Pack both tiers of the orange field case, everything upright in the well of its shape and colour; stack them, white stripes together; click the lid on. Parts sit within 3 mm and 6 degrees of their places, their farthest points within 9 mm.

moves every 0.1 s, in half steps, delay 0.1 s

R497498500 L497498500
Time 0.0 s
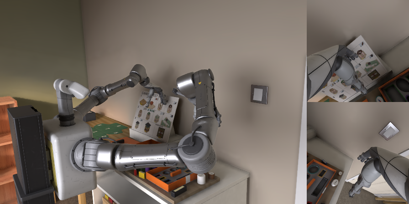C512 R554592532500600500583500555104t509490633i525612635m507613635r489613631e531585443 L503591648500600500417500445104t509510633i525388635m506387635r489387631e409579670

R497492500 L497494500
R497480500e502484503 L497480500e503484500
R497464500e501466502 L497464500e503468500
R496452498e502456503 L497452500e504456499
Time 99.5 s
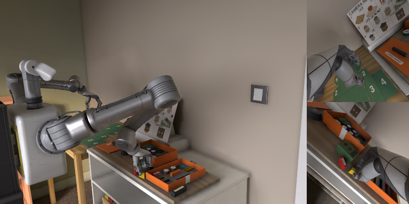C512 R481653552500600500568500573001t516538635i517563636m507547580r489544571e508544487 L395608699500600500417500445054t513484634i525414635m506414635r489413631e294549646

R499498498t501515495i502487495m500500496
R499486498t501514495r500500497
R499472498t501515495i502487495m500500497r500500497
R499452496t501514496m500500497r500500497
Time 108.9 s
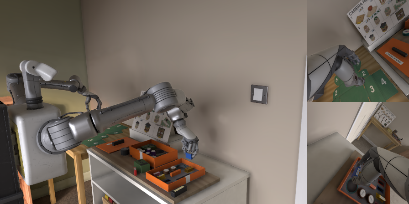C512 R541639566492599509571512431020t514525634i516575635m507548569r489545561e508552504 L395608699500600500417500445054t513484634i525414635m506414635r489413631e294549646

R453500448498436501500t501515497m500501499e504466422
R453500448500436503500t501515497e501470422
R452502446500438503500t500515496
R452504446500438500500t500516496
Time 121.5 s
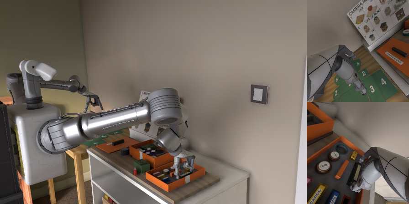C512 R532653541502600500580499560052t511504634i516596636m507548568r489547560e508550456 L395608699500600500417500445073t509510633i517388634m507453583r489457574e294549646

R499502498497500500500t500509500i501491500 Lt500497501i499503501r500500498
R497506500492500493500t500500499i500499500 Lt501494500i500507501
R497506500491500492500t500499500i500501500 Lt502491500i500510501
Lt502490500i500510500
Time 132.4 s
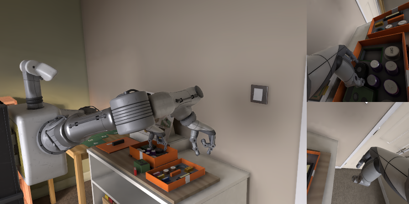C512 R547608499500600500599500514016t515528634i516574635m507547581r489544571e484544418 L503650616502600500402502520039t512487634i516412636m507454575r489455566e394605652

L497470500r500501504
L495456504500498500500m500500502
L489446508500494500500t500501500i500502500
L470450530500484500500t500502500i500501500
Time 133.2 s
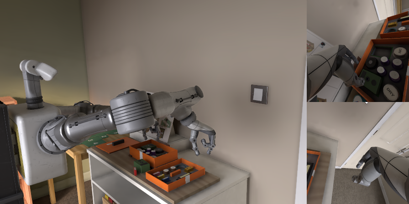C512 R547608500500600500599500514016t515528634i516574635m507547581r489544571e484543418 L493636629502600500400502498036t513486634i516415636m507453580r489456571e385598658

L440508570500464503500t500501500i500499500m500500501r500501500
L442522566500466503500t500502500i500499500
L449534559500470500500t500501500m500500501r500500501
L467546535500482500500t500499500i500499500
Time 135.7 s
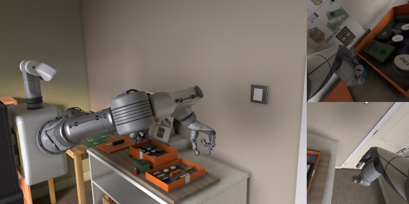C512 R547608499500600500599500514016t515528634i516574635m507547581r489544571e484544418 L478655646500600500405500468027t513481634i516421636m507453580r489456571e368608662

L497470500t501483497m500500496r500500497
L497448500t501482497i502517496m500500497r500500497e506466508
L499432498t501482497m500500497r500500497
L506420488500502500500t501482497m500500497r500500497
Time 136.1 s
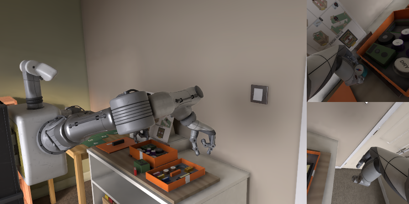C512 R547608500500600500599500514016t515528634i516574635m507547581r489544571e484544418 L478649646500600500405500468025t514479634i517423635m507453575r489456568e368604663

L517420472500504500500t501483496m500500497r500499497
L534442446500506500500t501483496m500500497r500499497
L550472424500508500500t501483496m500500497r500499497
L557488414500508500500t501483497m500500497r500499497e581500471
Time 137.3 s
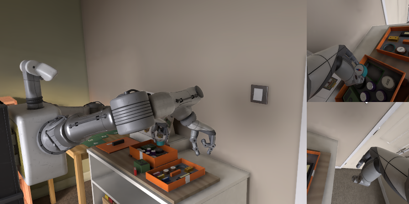C512 R547608499500600500599500514016t515528634i516574635m507547581r489544571e484544418 L508633601499600500401500483026t514479634i516423635m507451568r489454560e409597644

L556506415499508498500t500483497e565494433
L556508415500508497500t500483496e561498428
L556514415500508497500t500483496e558502424
L552524420500508497500t500483496e550508424
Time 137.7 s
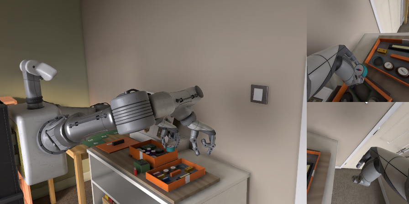C512 R547608499500600500599500514016t515528634i516574635m507547581r489544571e484543418 L520634584499600500401499488026t514479634i516423635m507451568r489454560e423596630

L545536431500508497500t500483497e541516429
L524548459t500483497e522526453
L506552488t500483497
L497542502t500483497
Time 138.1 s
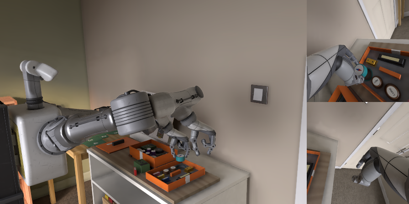C512 R547608499500600500599500514016t515528634i516574635m507547581r489544571e484544418 L531641568500600501400500494026t514479634i516423635m507451568r489454560e431599616

L495524504499500498500t500483497
R497498500 L496512501t500483497
L497504500t500483497
Lt500483497
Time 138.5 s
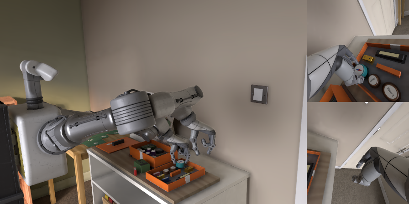C512 R547608500500600500599500514016t515528634i516574635m507547581r489544571e484544418 L531650568500600500400500494026t514479634i516423635m507451568r489454560e430603615

Lt500483497
Lt500483497
Lt500483496
Lt500483496
L498498501t500483496
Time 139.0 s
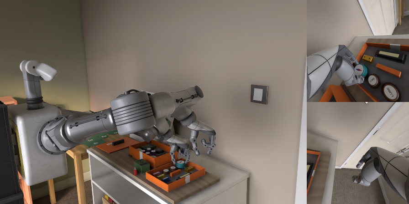C512 R547608499500600500599500514016t515528634i516574635m507547581r489544571e484544418 L531650568500600500400500494026t514479634i516423635m507451568r489454560e430604615

L500500503503500500500t500483497
L498504504t499483497
L497506502t499483497
L497508500t499483497
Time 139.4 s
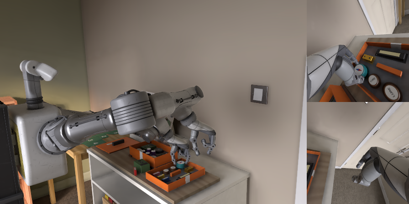C512 R547608499500600500599500514016t515528634i516574635m507547581r489544571e484544418 L531651568500600501400500494026t514479634i516423635m507451568r489454560e430604615

L497508500t499483497
Lt499482497
Lt499482496
L497498500t499482496
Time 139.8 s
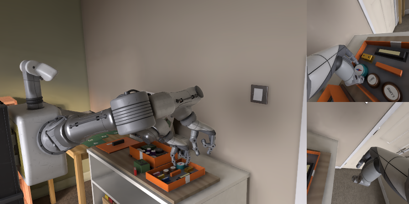C512 R547608499500600500599500514016t515528634i516574635m507547581r489544571e484544418 L531652568500600501400500494026t514479634i516423635m507451568r489454560e430605614

Lt499482496
Lt500487498i502513498
L497502500t500496499i501505499
L497506500497500500500t500501500i499500500
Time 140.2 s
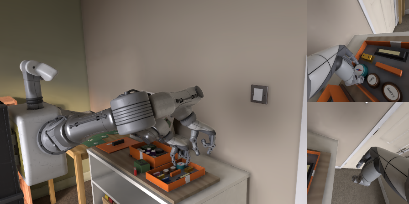C512 R547608499500600500599500514016t515528634i516574635m507547581r489544571e484544418 L531653568500600501400500494026t514479634i516422635m507451568r489454560e430605614

Li499500500
Lt500501500i500499500
L496498501
Lt500502500i501497500
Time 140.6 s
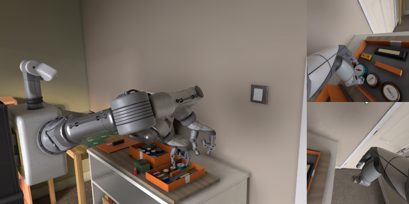C512 R547608500500600500599500514016t515528634i516574635m507547581r489544571e484544418 L531654568500600500400500494029t513481634i516421636m507451568r489454560e430606614

L496496501t499504500i500494500m500501504r500501503
L497494500t499503500i500493500m500501506r500501506
L497482500t500501500i500496500m500500506r500501506
L496470501500498500500i500499500m500500507r500501506
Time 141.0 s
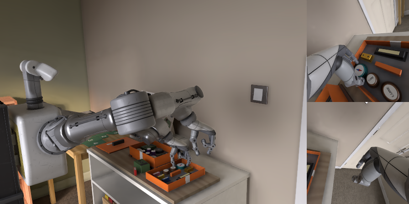C512 R547608499500600500599500514016t515528634i516574635m507547581r489544571e484544418 L531653568500600500400500494035t513485634i516415635m507452572r489455564e430606615

L484456502500496500500m500500506r500501505
L470446503500492497500t500501500i500499500m500501505r500501504
L439448506501484494500t500502500i500498500e479488541
L409462509501478494500r500501501
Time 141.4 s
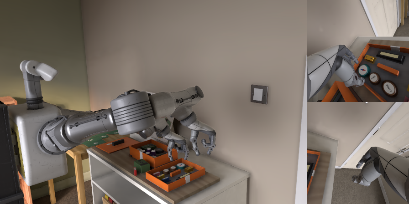C512 R547608499500600500599500514016t515528634i516574635m507547581r489544571e484544418 L528645568501600500400501491035t513484634i516414635m507453579r489456570e429603618

L394474513501474494500
L391482512502472493500
L392488509502472493500
L392496509504472495500
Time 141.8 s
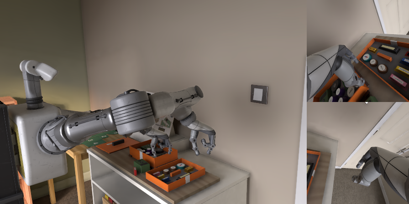C512 R547608500500600500599500514016t515528634i516574635m507547581r489544571e484544418 L508639571507600502404507472037t513486634i516413635m507453580r489457571e420606629

L392504509504470495500e472526519
L397512510504472495500
L425526507503480498500
L458538504503490500500
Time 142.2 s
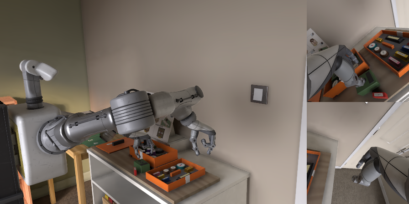C512 R547608499500600500599500514016t515528634i516574635m507547581r489544571e484543418 L484640573513599506414514452037t513486634i516412635m507453580r489457571e413612634

L481536502502496503500
L493526500
L497514500
L497504500
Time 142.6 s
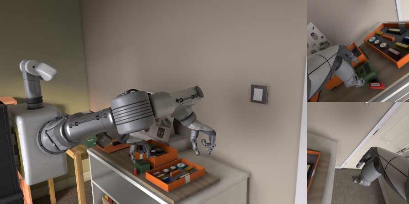C512 R547608499500600500599500514016t515528634i516574635m507547581r489544571e484543418 L480647574512599507415514449037t513486634i516412635m507453580r489457571e410618634

hold
hold
hold
L497508500
L496518498499500498500
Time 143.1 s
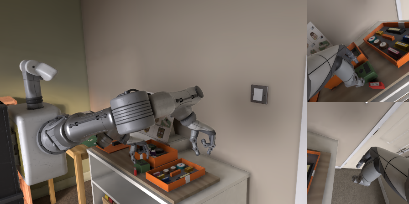C512 R547608499500600500599500514016t515528634i516574635m507547581r489544571e484543418 L480647574512599508415514449037t513486634i516412635m507453580r489457571e410618633

L497520500
L497518500e499504498
L497512500
hold
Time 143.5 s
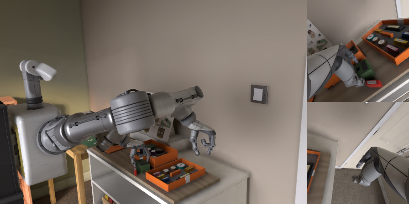C512 R547608500500600500599500514016t515528634i516574635m507547581r489544571e484543418 L480652573512599507415514449037t513486634i516412635m507453580r489457571e409620633

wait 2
L498500501t501497500i500503500
Lt501496500i500505500
Li500505500
Lt500502500i500501500
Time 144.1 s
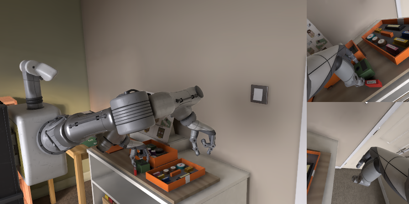C512 R547608499500600500599500514016t515528634i516574635m507547581r489544571e484544418 L480652573512599507415514449034t513484634i516415635m507453580r489457571e409620634

Lt500492499i501510499m500500499r500500499
Lt501481497i502520496m500500497r500500497
Lt502473495i503527494m500500496
Lt502473495r500500497
Lt502471494i503527493m500500497r500500497
Lt502472494m500500497r500500497
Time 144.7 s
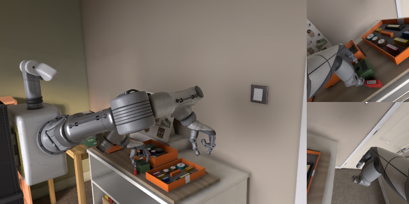C512 R547608499500600500599500514016t515528634i516574635m507547581r489544571e484544418 L480652573512599507415514449031t513483634i517418635m507453576r489457568e409620634

Lt502472494m500500497r500499497
Lt502472494m500500497r500499497
Lt502472494m500500497r500499497
Lt502472494m500500497r500499497
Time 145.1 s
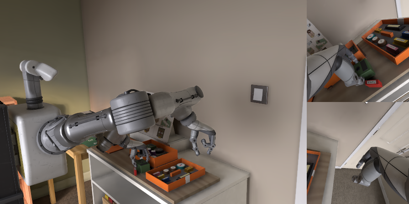C512 R547608499500600500599500514016t515528634i516574635m507547581r489544571e484544418 L480652573512599507415514449031t513483634i517418635m507453572r489456564e409620634

L497498500t502472494m500500497
Lt502472494m500499498r500499499
L497490500t502472494m500499498r500498499
L496478501t502472494m500499499
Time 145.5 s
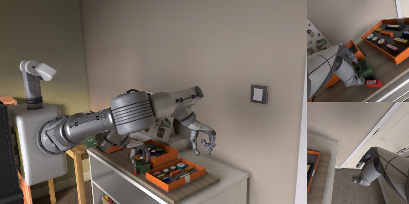C512 R547608499500600500599500514016t515528634i516574635m507547581r489544571e484544418 L480652573512599507415514449031t513483634i517418635m507453569r489455561e409620633

L496458501t502472494m500499499
L497436500t502472494e520460503
L504422505500508500500t502472494e520424520
L514418515500522500500t502472494e503410540
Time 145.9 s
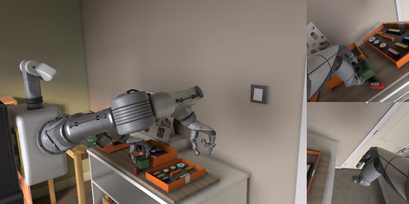C512 R547608500500600500599500514016t515528634i516574635m507547581r489544571e484543418 L480644573512599507415514449032t513483634i517418635m507451567r489453560e411616634

L525434526500540500500t502472494
L535460536500556500500t502471494e451468555
L541482544500566500500t502472494e440486553
L545494546499570498500t503472494e440480550
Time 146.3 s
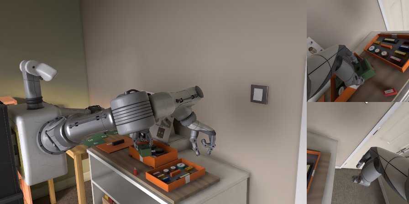C512 R547608499500600500599500514016t515528634i516574635m507547581r489544571e484544418 L486631578513599504404513474032t513483634i517418635m507451567r489453560e407602644

Re501492504 L544498545499570498500t503472494e452472539
L544500545499570498500t503472494e469460529
L545502546499570498500t503472494e488452517
L546506548497568500500t503472494
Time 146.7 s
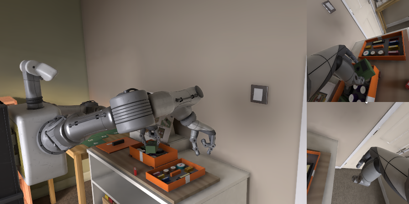C512 R547608500500600500599500514016t515528634i516574635m507547581r489544571e484543418 L496631587512599498404512526032t513483634i517418635m507451567r489453560e398595652

L548512546496568498500t503472494
L548518546498568497500t503471494
L537530535498554497500t503472494
L518544517499530498500t503472494i502526494
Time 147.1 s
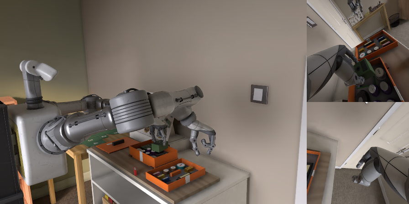C512 R547608499500600500599500514016t515528634i516574635m507547581r489544571e484543418 L506634597509599491429513570032t513483634i517418635m507451567r489453560e403587650

L505546506502512499500t503472494
L497532502t503472494
L494518499t503472494
L497506500t503472494
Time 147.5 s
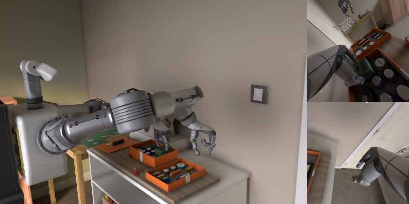C512 R547608500500600500599500514016t515528634i516574635m507547581r489544571e484543418 L509643599508599489440514579032t513483634i516418635m507451567r489453560e407593646

Lt503472494
L497498500t503472494
Lt503472494
Lt503472494
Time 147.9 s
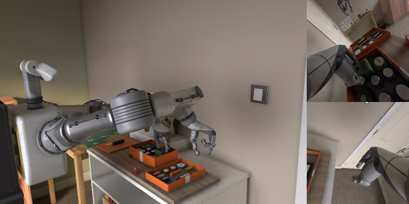C512 R547608499500600500599500514016t515528634i516574635m507547581r489544571e484543418 L509644599508599489440514579032t513483634i516418635m507451567r489453560e407594646

Lt503472494
L497498500t502472494
L497500500501500502500t502472494
L497502500t502472494
L497504500t502472494
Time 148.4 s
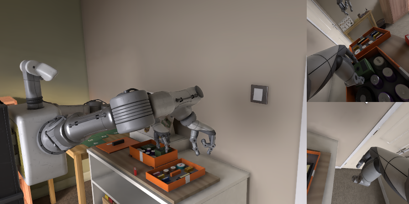C512 R547608500500600500599500514016t515528634i516574635m507547581r489544571e484543418 L509645599508599490440513579032t513483634i516418635m507451567r489453560e407594646

L497506500t502472494
L497506500t502472494
L497508500t502472494
L497508500t502472494
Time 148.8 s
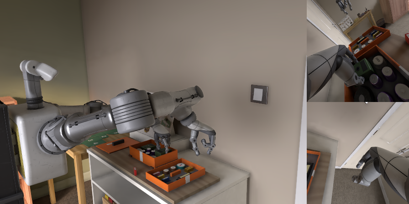C512 R547608500500600500599500514016t515528634i516574635m507547581r489544571e484543418 L509647599508599490440513579032t513483634i516418635m507451567r489453560e407595646

L497506500t502472494
Lt502472494
Lt502472493
Lt502472493
Lt502472494
L497502500t501486498i502514498
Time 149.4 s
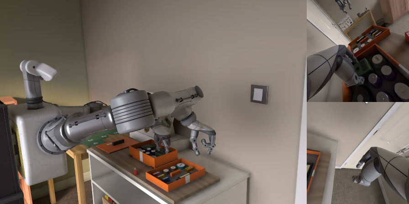C512 R547608499500600500599500514016t515528634i516574635m507547581r489544571e484543418 L509648598508599490440513579031t513482634i516418635m507451567r489453560e407596645

L497508500501498502500t500501500i500501500
L497510500i500499500
L497504500
L496500501t500499500i500499500
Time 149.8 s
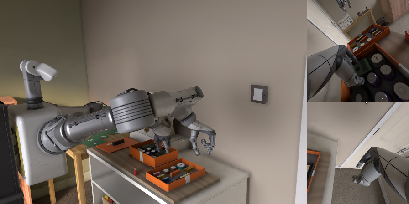C512 R547608499500600500599500514016t515528634i516574635m507547581r489544571e484543418 L509650598507599490439512578035t513485634i516417635m507451567r489453560e408597645

L494498502t500501500
L495498504t499505500i500495500m500500501
L497496502i500494500m500501506r500502505
L497494502t499505500
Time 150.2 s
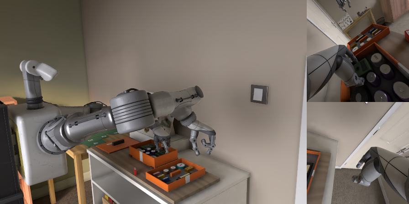C512 R547608499500600500599500514016t515528634i516574635m507547581r489544571e484543418 L509650599507599490439512578036t513485634i516414635m507451568r489453560e407597645

L497492500m500500506r500501506
L497484500i501496500m500500506r500501506
L497474500m500500506r500501505
L492462496502496499500t500501500m500501505r500501504e496472508
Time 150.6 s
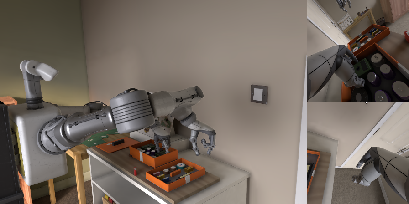C512 R547608500500600500599500514016t515528634i516574635m507547581r489544571e484543418 L509649599507599490439512578041t512489634i516411636m507452575r489455567e407596646

L483452488502490499500t500498500i499501500
L468454471501476502500i499503500
L446472448504456505500t501495500i500507500
L430486430505444506500t501492500i500509500
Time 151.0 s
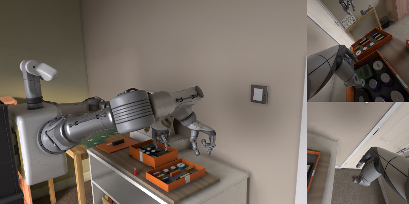C512 R547608499500600500599500514016t515528634i516574635m507547581r489544571e484543418 L506640596508599492432511572041t512489634i516410636m507453580r489456571e404589649

L422494421502440506500t501491500i500511500
L424502422501440504500t501492500i500511500
L428508424501440504500t501493500i500511500
L430514428502438506500t501493500i500506500
